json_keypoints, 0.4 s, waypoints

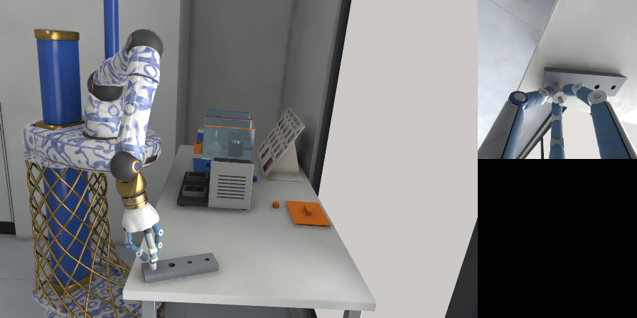R 478 -265 780, 21 12 -97, 85 48 24, 18, tips 0 -14 146, 17 9 147, -17 9 147. Base. Camera 1026 -928 1349, -41 85 -32, 89 46 9
{"arm": {"points": [453.0, -279.5, 896.9, 461.9, -274.5, 775.8, 494.2, -256.2, 784.9], "thumb": [0.0, -13.6, 146.3], "index": [16.6, 8.7, 146.7], "middle": [-16.9, 8.8, 146.8]}, "base": [0.0, 0.0, 0.000]}

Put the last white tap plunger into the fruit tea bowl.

{"arm": {"points": [523.2, -323.5, 955.7, 536.5, -313.6, 836.2, 556.7, -302.3, 841.8], "thumb": [0.0, -1.6, 140.4], "index": [-1.4, 0.4, 136.9], "middle": [1.1, 0.9, 136.9]}, "base": [-0.1, 0.1, 0.000]}
